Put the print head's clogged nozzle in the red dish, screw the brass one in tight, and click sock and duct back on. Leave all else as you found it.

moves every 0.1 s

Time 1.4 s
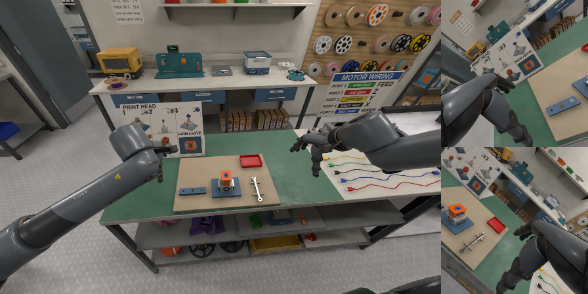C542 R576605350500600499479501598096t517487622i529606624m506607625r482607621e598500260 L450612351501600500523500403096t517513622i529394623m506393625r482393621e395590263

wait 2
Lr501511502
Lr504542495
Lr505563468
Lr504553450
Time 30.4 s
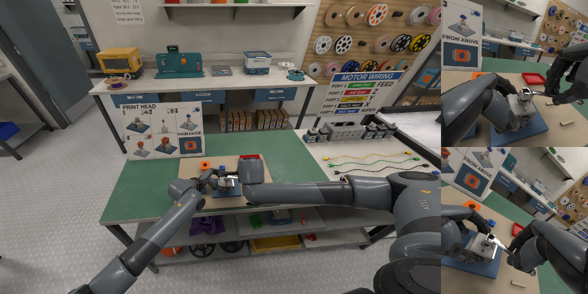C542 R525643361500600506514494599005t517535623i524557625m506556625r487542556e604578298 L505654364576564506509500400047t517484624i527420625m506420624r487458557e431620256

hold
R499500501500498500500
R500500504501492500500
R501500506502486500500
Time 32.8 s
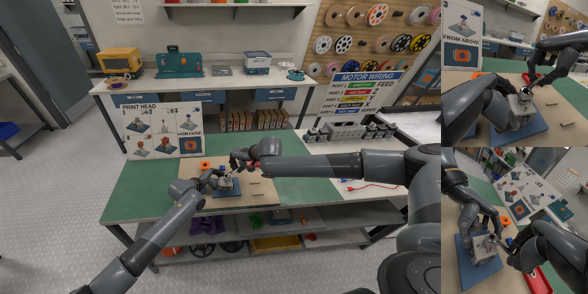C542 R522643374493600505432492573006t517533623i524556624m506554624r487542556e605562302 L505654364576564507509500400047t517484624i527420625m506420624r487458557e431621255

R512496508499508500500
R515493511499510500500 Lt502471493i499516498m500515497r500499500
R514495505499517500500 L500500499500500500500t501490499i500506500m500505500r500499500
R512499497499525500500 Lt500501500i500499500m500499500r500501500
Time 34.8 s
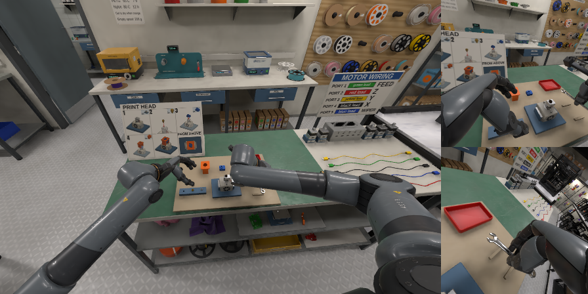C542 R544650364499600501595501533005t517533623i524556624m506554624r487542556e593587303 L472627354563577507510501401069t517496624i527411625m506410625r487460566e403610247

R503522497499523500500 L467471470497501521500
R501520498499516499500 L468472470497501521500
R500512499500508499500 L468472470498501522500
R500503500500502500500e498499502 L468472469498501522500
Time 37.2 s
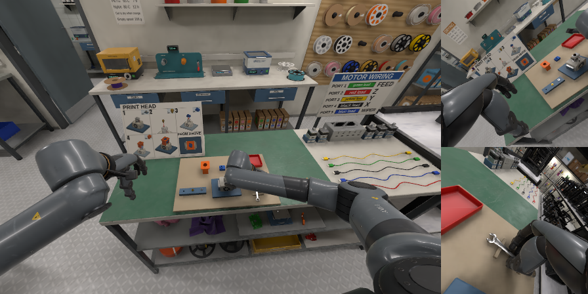C542 R545662363500600500600500508019t517527624i525563625m506562625r487541558e586594304 L440603326500600500507500400068t517496624i527411625m506410625r487460566e382585240

Rt500498500r500499506
R500498500r500499505
R500488500t500501500
R500475500r500500502
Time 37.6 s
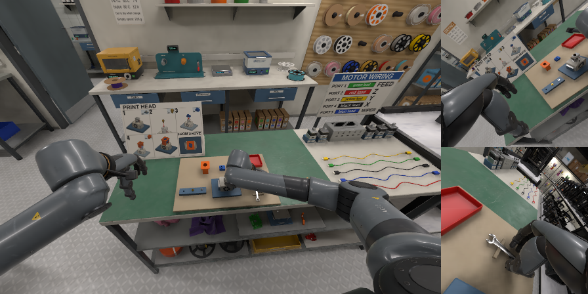C542 R545660363500600500600500508026t517525624i525568625m506568625r487540565e587593304 L440603326500600500507500400068t517496624i527411625m506410625r487460566e382585239

R500463500e508487504
R500457499e509479507
R500461500e509473510
R500471500e507473510
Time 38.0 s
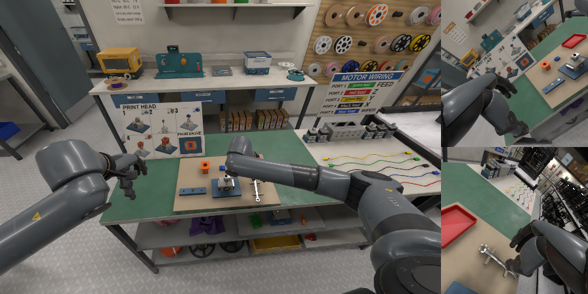C542 R545644363499600501600500508026t517526624i525568625m506568625r487540566e590585306 L440603326500600500507500400068t517496624i527411625m506410625r487460566e382585240

R500485500e503484506
hold
hold
hold
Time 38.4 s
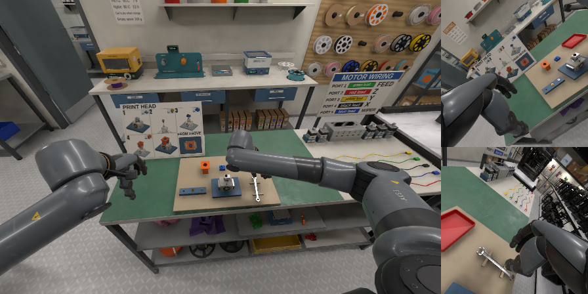C542 R545640363500600500600500508026t517526624i525568625m506568625r487540566e591581308 L440603326500600500507500400068t517496624i527411625m506410625r487460566e382585240

Ri500501500
Rt500496501i501506502m500497498
Rt500484502i502518503m500484486
Rt500471500i503526501m500479470
Rt500468498i503529498m500481460
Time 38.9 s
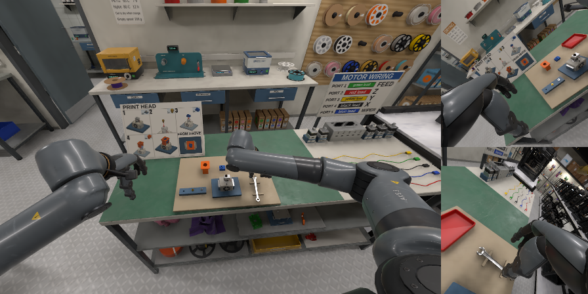C542 R545640363500600500600500508047t517506625i527589627m506549603r487540566e591581308 L440603326500600500507500400068t517496624i527411625m506410625r487460566e382585240

Rt500476496i502521496m500491466
Rt500487497m500497483
Rm500499494
Rm500500497
hold
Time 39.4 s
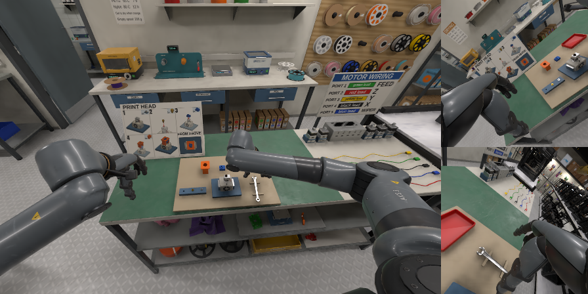C542 R545640363500600500600500508071t517487622i529605624m506543576r487540566e591581308 L440603326500600500507500400068t517496624i527411625m506410625r487460566e382585240

hold
hold
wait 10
R490498500t500508502i499493502e493496506
R478496500500499500500t500514502i499488502e486493511
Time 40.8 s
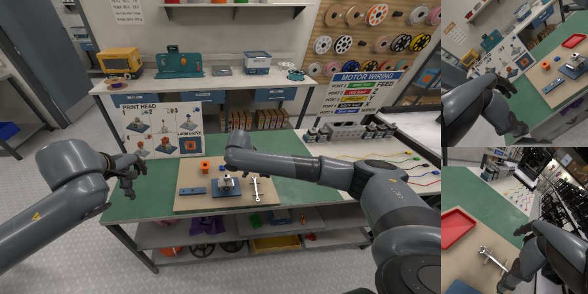C542 R542639363500600500600500508066t517491623i529602625m506544575r487540566e590580309 L440603326500600500507500400068t517496624i527411625m506410625r487460566e382585240

R466495500500498500500t500516499i498484500e478490516
R459495499500497500500t500513495i499489497e472490518
R456494499500497500500t500511489i499491491e468490517
R456493499500498500500t500512486i499490485e466491515
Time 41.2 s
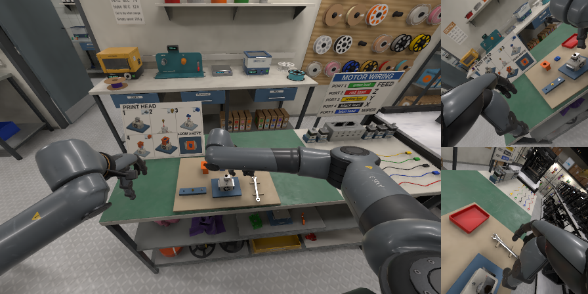C542 R525637363500600500599500512038t517509616i527585620m506544575r487540566e579576316 L441603326500600500507500400068t517496624i527411625m506410625r487460566e382586240

R459494500500498500500t500511489i499489487e466492513
R463497500500498500500t500510494i499489493e470494509
R475504499500498501500t500509498i499489498e478492507
R488510499t500511499i499489499e488493504
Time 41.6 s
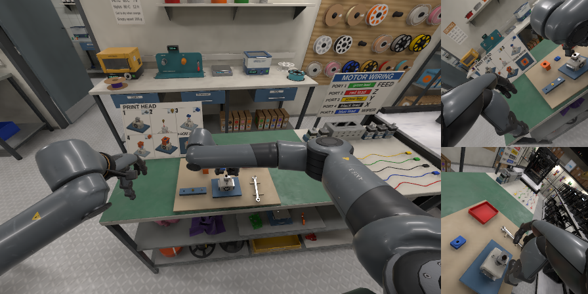C542 R512638363500600500599500514018t517522608i526570609m506544575r487540566e566573320 L441603326500600500507500400068t517496624i527411625m506410625r487460566e382585240

R497508500t500501499i500499499m500500499e495497502
R500502500500500500500t501503499i500498498m500500497r500500499
Rt500497500i499497500m500500499r500500501
R500500500t500501501m500500501
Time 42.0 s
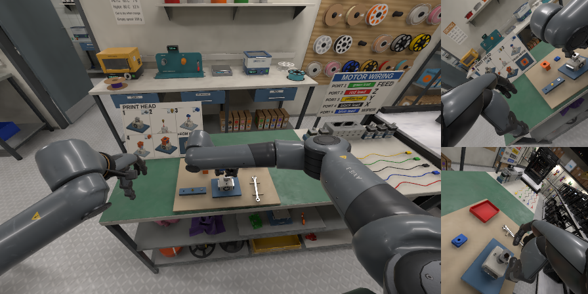C542 R511639363500600500599500514014t517525607i526566608m506544574r487540566e564572321 L440603326500600500507500400068t517496624i527411625m506410625r487460566e382585240

Rt500503500r500500501
Rt500504500m500500501
Rt500500499i500499500
R500501500t501503498i500495498m500500498r500500498
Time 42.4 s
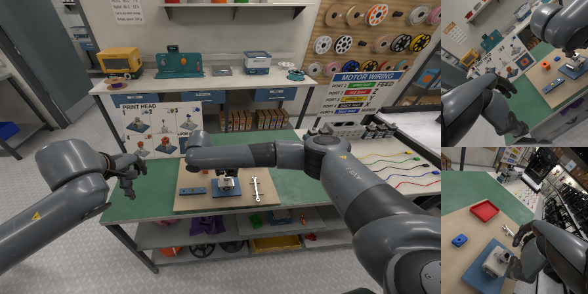C542 R511639363500600500599500514010t517527607i525564609m506544575r487540567e564572321 L440603326500600500507500400068t517496624i527411625m506410625r487460566e382585240

R500505501500499500500t500499500i500499500m500500499r500501500
R500510501500498500500t500504500i500497499m500500499r500500499
R499512501t499501501i500503501m500500501r500500501
R499510500t500501501i500498501
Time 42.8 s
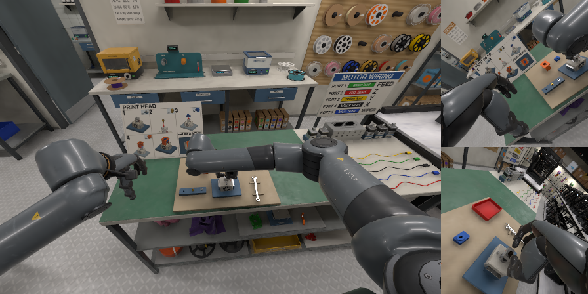C542 R511643363500600500599500516007t517530607i525562608m506544574r487540566e564573321 L440603326500600500507500400068t517496624i527411625m506410625r487460566e382585240

R500506500t500503500i500496501
R501502500500499500500t500504500
R500501500t500504500i500495500
R500501500t500504500i500495500
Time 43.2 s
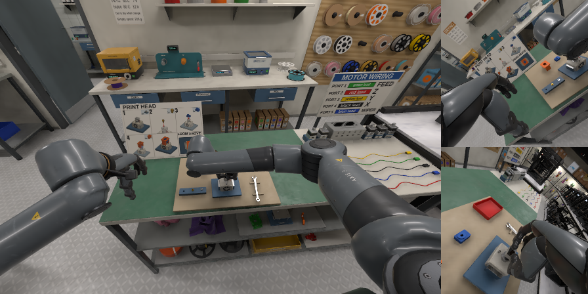C542 R511644364500600500599500517000t517533608i525556609m506544575r487540567e563574320 L440603326500600500507500400068t517496624i527411625m506410625r487460566e382585240

R500501500500499500500t500503500i500495500
R500501500500497500500t500503500i500497500
R500501500500490500500t500500499i500498499
R500501500500481500500t501504498i500495497m500500498r500500498
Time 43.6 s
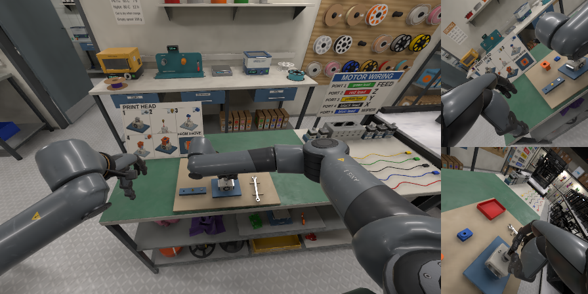C542 R511644364500600500596500527000t517534608i525555609m506544575r487540567e565574320 L440603326500600500507500400068t517496624i527411625m506410625r487460566e382585240

R500501501500465500500t501505497i500494496m500500497r500500497e523486499
R500501502501450500500
R499501502501444500500m500500497r500500497
R499500502500443500500t501506498i499493496m500500497r500500497e539478490
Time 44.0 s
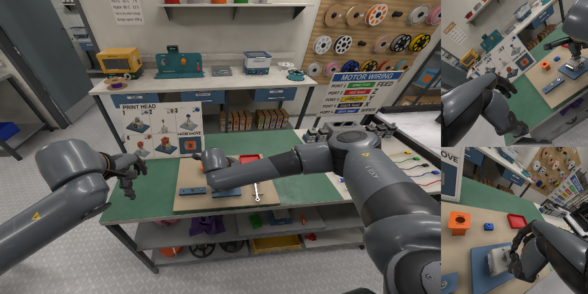C542 R511645365500600500554500584000t517534607i525555609m506544571r487540563e577567319 L440603326500600500507500400068t517496624i527411625m506410625r487460566e382585240

R498501502500442500500m500500497
R497501502500442500500t501507497i499492495m500500497r500500497
R497501501500442500500t502508497i499491495m500500497e531482484
R497501500500442500500t503509496i499490494m500500497r500500497 L499500500
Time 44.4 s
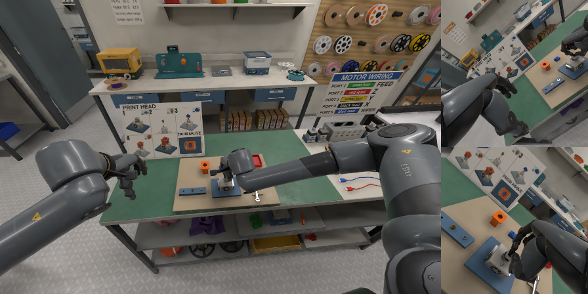C542 R510645366500600499471501596000t516535607i525555609m506544567r487540560e592559312 L440603326500600500507500400068t517496624i527411625m506410625r487460566e381586240

R497502499500443500500e510475494 Le500499501
R497503498500446500500m500500497r500501498
R497503497500459500500
R497503497499473500500
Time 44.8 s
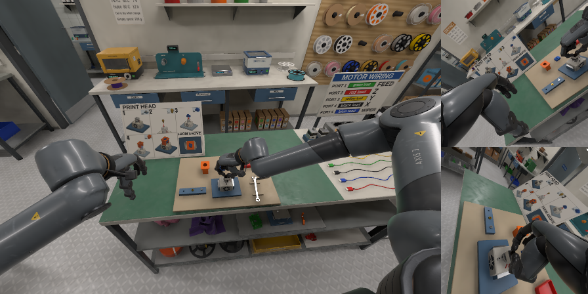C542 R510644366500600500416500555000t516535607i525555609m506544564r487541557e592545312 L440603326500600500507500400068t517496624i527411625m506410625r487460566e381585239

R497503496499481500500m500501499r500501499
R497504496500483500500
R498503498500483499500e455472510
R498502499500483499500e471489507
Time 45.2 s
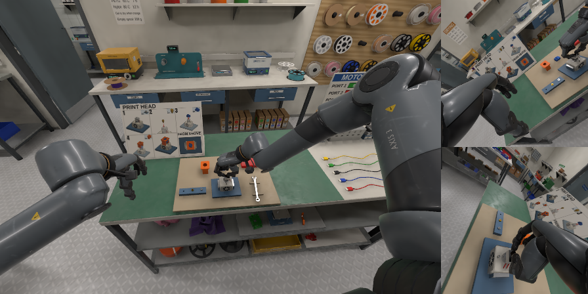C542 R510644366500600501405499530000t515534607i525554609m506545563r487542557e575531317 L440603326500600500507500400068t517496624i527411625m506410625r487460566e382585239

R498502498500480499500e487506506
R498502497499470500500e490515507
R498503497499461499500e488522509
R497503496499454499500e488532510
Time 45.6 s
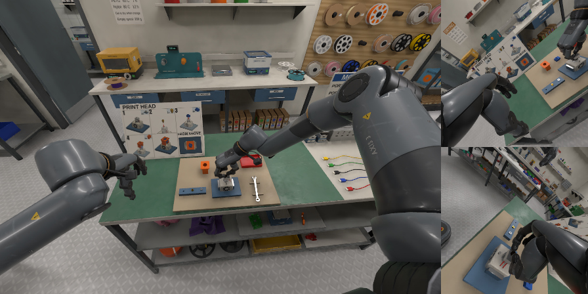C542 R509644365500600501402500482000t515534607i525553609m506545563r487542557e570535320 L440603326500600500507500400068t517496624i527411625m506410625r487460566e381585239

R497503496500447499500e486543510
R498503496500443499500e478547509
R499503496500443499500i499492495r500501500e470548506 Le500499501
R500503497499458499500t502505499i500496498e474535502
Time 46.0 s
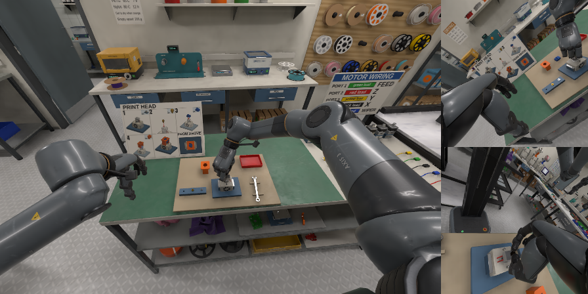C542 R509644364500600501446500416000t516533607i524553609m506545563r486543557e561553323 L440603326500600500507500400068t517496624i527411625m506410625r487460566e382585239

R500502498499481499500t499500500i500499500r500499500
R500501498t500499500i500501500r500499500
R500501498500499500500t500498500i500502500
Rt501498500i501504500
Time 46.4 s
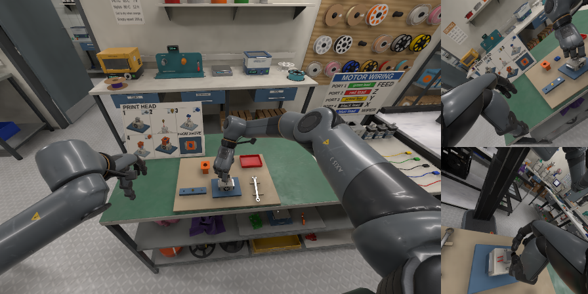C542 R509644364500600500455500411002t515531607i525554609m506545563r487542557e558557324 L440603326500600500507500400068t517496624i527411625m506410625r487460566e381585239

Rt501497500i501504500
R498501501t502493501i501509500m500499505r500499504
Rm500498507r500499505
Rt501498500m500499509r500499505
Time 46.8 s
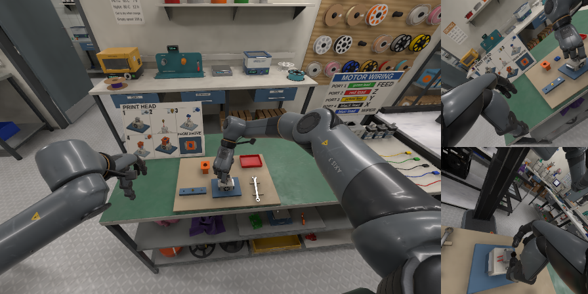C542 R509644364501600500455500411012t517525608i525563609m506543569r487541561e558557324 L440603326500600500507500400068t517496624i527411625m506410625r487460566e382585239

R500498501500506500500t501503500r500500506
R499497502500515500500m500501504r500500505
R499497503501528500500m500501502r500500504
R500498503501543501500
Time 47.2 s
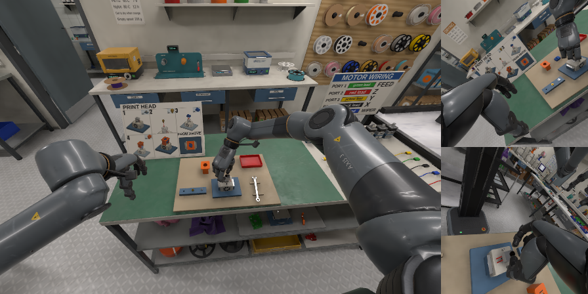C542 R509644365501600500430501429009t517528608i525564609m506544574r487541566e563555323 L440603326500600500507500400068t517496624i527411625m506410625r487460566e382585239

R501499502500551501500t500501500m500500501
R502499501500554501500e543480487
R501499501500555501500
R501499501500555501500
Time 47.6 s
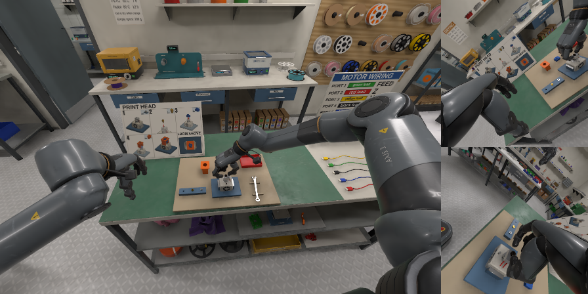C542 R509644365501600499400501501009t517529608i525564609m506544575r487541567e580546318 L440603326500600500507500400068t517496624i527411625m506410625r487460566e381585239

R501500500501554501500
R501500500501554501500
R501500499500554501500
R501500500500554501500e479475503
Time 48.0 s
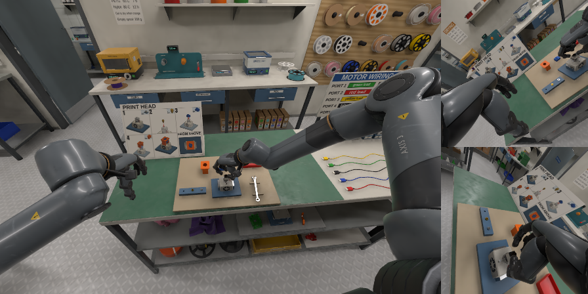C542 R509644366499600499432500573009t517529608i525564609m506544575r487541567e582535316 L440603326500600500507500400068t517496624i527411625m506410625r487460566e381585240

R502500500501554500500e487494504
R504501498501555499500e497513505
R505502496500554499500e495526508
R504502496499554499500
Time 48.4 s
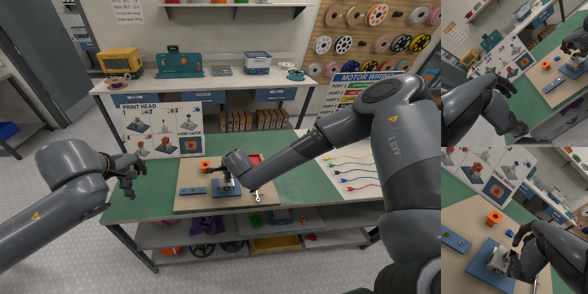C542 R511644365498600499506501600009t517529608i525564609m506544575r487541567e579538318 L440603326500600500507500400068t517496624i527411625m506410625r487460566e381585240

R502501497499554499500
R499500497500554499500e462513512
R498500497500555499500
R499499497499555499500e462516508
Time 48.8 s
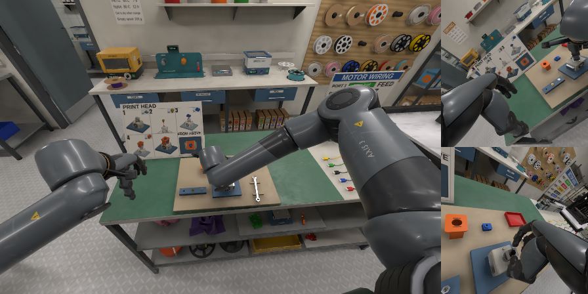C542 R511644364498600500576501565009t517529608i525564609m506544575r487541567e566545323 L441603326500600500507500400068t517496624i527411625m506410625r487460566e382585240

R500500497499554499500
R499500498499553499500e468516503
R499501497499540499500
R498499498500519499500
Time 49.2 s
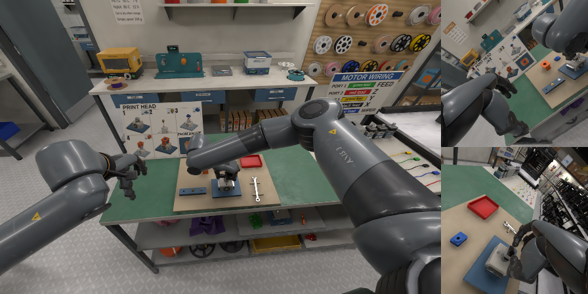C542 R511644363500600500600500505009t517529608i525564609m506544575r487541567e554551324 L440603326500600500507500400068t517496624i527411625m506410625r487460566e382585239

R499500499
hold
Ri500499500
Rt500504500i499495500
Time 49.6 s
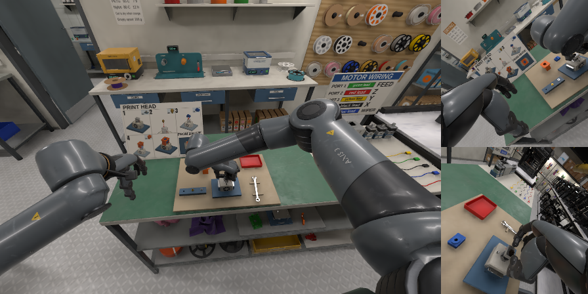C542 R511644363500600501600500504008t517529608i525563609m506544575r487541567e553552324 L440603326500600500507500400068t517496624i527411625m506410625r487460566e381585239

R500500501
R500501501500499500500i499495500
R500502500t500503500i499495500
R500502500500499501500i499495500e498497500
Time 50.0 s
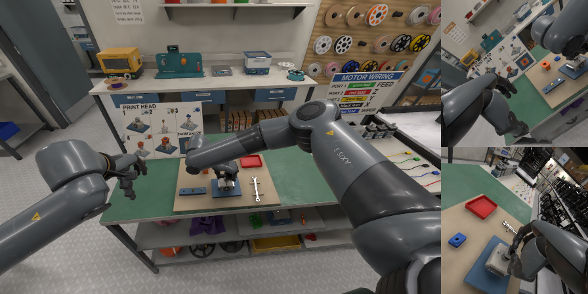C542 R511645363500600500600500505000t517533608i525557609m506544575r487541567e553552324 L440603326500600500507500400068t517496624i527411625m506410625r487460566e382585239

R500500500500498501500t500503500i500495500e500496500
R500499500500493500500t500499499i500499499
R500500500500486500500t501502498i500496497m500500499r500500499
R500501501500471500500t501506496i499493495m500500497r500500497
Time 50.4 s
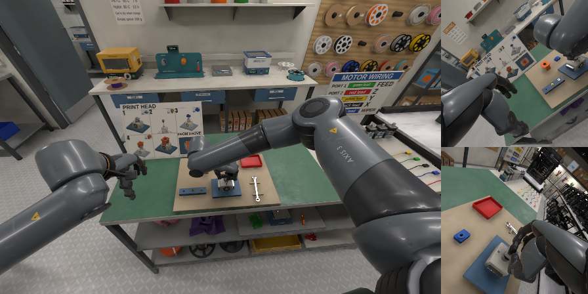C542 R511645363499600500598501521000t517534607i525555609m506544574r487541566e554550324 L440603326500600500507500400068t517496624i527411625m506410625r487460566e382585239

R500500502500454500500t501508496i499491495e521483498
R500500502501443500500m500500497r500500497
R499500502501441500500t501508497i499491495m500500497r500500497e535480493
R498500502500441500500t502508497m500500497
